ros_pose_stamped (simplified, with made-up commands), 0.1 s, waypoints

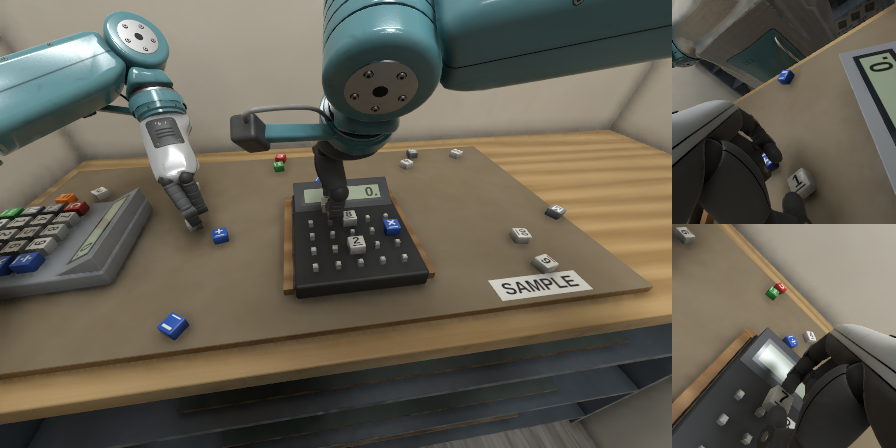R 554 6 929, 0 1 -100, 99 15 0, 8, tips 18 31 107, 18 61 108, 6 45 62. L 577 216 895, -1 0 -100, 83 56 0, 21, tips 16 -22 106, 17 -72 108, 7 -43 74. Base. Head 0 40. Camera 264 0 1141, 77 0 -64, 0 -100 0
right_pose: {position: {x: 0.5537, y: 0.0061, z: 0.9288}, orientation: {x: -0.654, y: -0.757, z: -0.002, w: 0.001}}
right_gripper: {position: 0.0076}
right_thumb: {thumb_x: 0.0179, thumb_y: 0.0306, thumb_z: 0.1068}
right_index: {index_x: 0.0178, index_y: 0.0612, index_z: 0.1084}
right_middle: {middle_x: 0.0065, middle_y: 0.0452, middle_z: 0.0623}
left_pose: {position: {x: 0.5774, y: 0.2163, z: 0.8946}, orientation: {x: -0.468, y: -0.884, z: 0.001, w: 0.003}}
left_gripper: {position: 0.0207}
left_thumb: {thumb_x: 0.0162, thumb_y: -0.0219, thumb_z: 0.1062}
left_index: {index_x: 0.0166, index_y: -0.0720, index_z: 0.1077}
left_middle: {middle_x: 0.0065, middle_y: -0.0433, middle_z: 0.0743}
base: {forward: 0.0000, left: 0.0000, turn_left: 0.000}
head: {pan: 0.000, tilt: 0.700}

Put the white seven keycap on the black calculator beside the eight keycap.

right_pose: {position: {x: 0.5537, y: 0.0041, z: 0.9068}, orientation: {x: -0.653, y: -0.758, z: 0.001, w: 0.000}}
right_gripper: {position: 0.0000}
right_thumb: {thumb_x: 0.0175, thumb_y: 0.0331, thumb_z: 0.1050}
right_index: {index_x: 0.0188, index_y: 0.0552, index_z: 0.1055}
right_middle: {middle_x: 0.0065, middle_y: 0.0452, middle_z: 0.0622}
left_pose: {position: {x: 0.5783, y: 0.2162, z: 0.8937}, orientation: {x: -0.468, y: -0.884, z: 0.001, w: 0.003}}
left_gripper: {position: 0.0217}
left_thumb: {thumb_x: 0.0164, thumb_y: -0.0220, thumb_z: 0.1070}
left_index: {index_x: 0.0163, index_y: -0.0716, index_z: 0.1073}
left_middle: {middle_x: 0.0065, middle_y: -0.0433, middle_z: 0.0727}
head: {pan: -0.011, tilt: 0.709}
